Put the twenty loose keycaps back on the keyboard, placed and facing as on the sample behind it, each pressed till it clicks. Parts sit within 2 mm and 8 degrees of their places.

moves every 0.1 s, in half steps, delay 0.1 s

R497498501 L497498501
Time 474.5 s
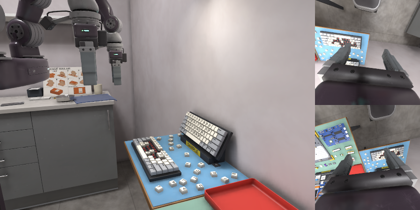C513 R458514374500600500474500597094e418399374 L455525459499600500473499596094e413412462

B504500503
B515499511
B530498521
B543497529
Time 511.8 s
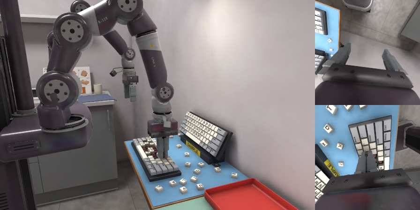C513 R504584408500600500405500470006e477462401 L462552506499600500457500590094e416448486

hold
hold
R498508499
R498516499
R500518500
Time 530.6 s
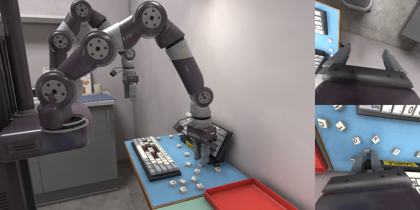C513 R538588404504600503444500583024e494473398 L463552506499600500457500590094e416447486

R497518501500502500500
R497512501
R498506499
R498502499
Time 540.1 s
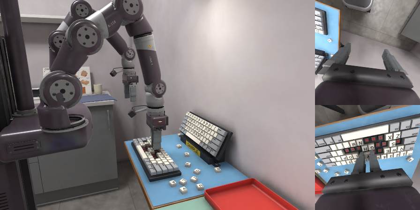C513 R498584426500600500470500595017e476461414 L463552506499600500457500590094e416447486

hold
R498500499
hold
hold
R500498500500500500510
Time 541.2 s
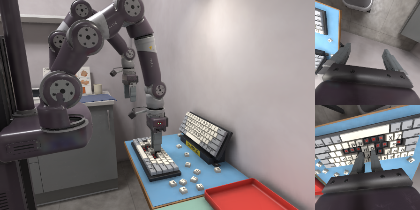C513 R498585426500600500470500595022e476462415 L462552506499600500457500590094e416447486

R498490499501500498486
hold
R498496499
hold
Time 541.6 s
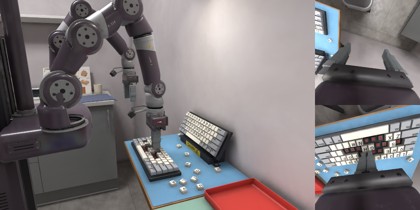C513 R498584426500600500470500595006e476461414 L462552506499600500457500590094e416447486

hold
R498508499
R498516499
R498518499
R498520499
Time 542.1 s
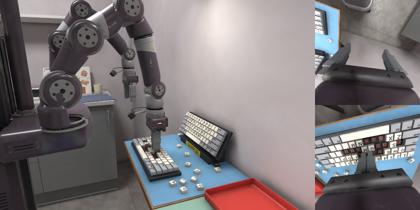C513 R498586426500600500470500595006e476462415 L462552506499600500457500590094e416447486

R498522499
hold
hold
R499502497
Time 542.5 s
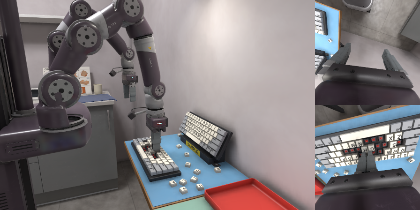C513 R498586426501600500470500595006e477462415 L462552506499600500457500590094e416447486

R500484496
R508474486500494500500
R518474471500488500518
R535484445500478500500
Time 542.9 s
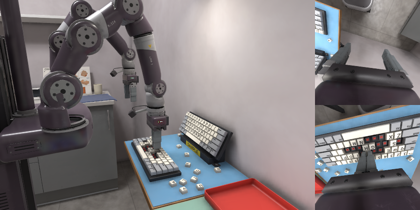C513 R499583425500600500468500595006e475460413 L463552506499600500457500590094e416448486

R554492424500470500500
R560498414500466500500
R561500412500464500500
R561504412498464499500
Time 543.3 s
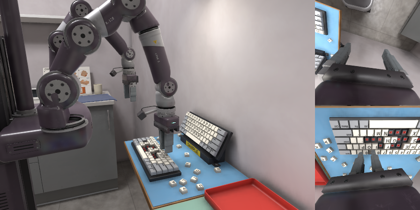C513 R509581410500600501450499587024e480460403 L463552506499600500457500590094e416447486

R561512412498464499500
R558524413499466497500
R553534420499468497500
R537528444498476499500
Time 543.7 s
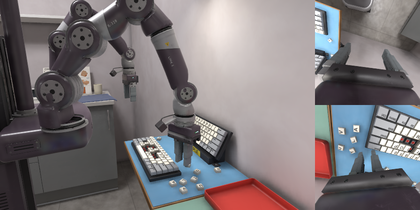C513 R521584392499600501429499571024e487465391 L462552506499600500457500590094e416447486

R521514469498486499500
R509502488
R501498496
hold
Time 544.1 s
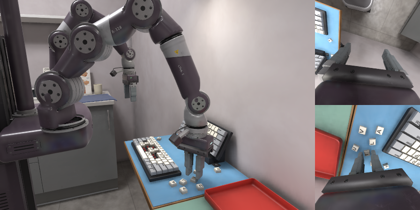C513 R527588383499600501421499562024e491470386 L463552506499600500457500590094e416447486

hold
hold
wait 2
R497496501
hold
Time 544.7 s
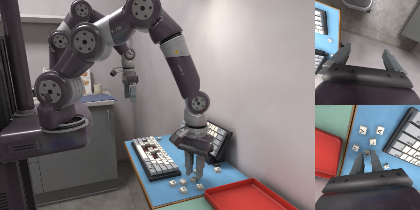C513 R527588383500600500421500562024e491470386 L463552506499600500457500590094e416447486

R499498502
hold
hold
R498506499
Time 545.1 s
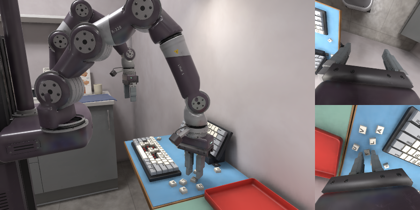C513 R527588383500600500421500562024e491470386 L463552506499600500457500590094e416447486

R498516499
R497518501
R496514500
hold
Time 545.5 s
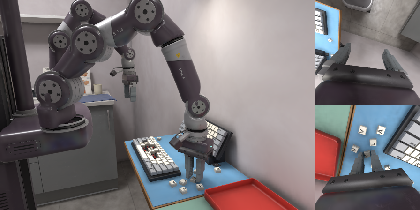C513 R527591383500600500421500562024e493472386 L463552506499600500457500590094e416447486

R498502499500502500490
hold
hold
hold
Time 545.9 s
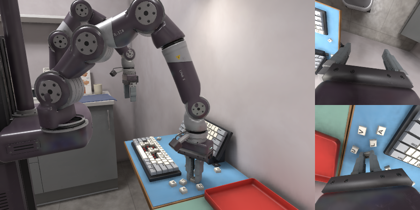C513 R527592383499600500422499563017e493473386 L462552506499600500457500590094e416447486

R497496501
R497484501499500497496
R497470503499498497500
R487460516500490500500
R473456535499478502500
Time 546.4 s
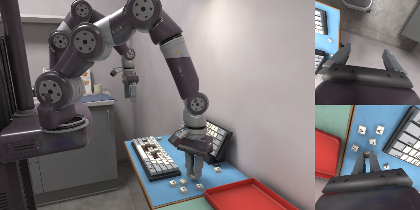C513 R527588384501600500421501561017e491471386 L463552506499600500457500590094e416447486

R452458567499458502500
R435466593502442501500
R426480606502436501500
R425492608502434501500
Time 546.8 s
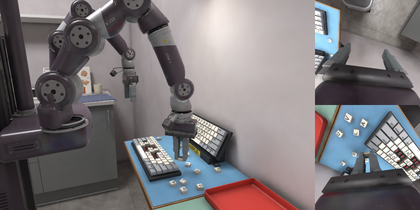C513 R517580399501600500406501533017e484462394 L463552506499600500457500590094e416447486

R423498607501434503500
R427500602501438503500e471490568 Le500502500
R438504587502446501500
R452508567502458501500
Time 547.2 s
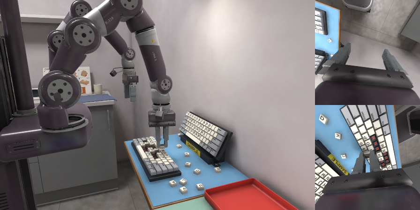C513 R502580422500600499401500487017e476459409 L462552506499600500457500590094e416448486

R470512544504474501500
R482516523502486501500
R492516510502494501500
R497514503
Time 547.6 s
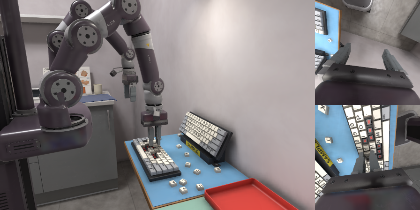C513 R497583430500600500405500470017e474460417 L462552506499600500457500590094e416448486

R500510500
R498508499
hold
hold
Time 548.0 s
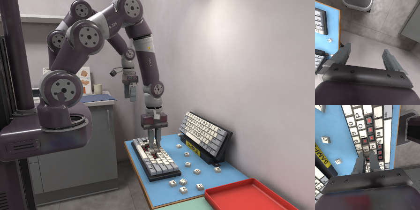C513 R497585430500600500405500470017e475462418 L462552506499600500457500590094e416448486

hold
hold
hold
R499498497
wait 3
R500500500500500500510
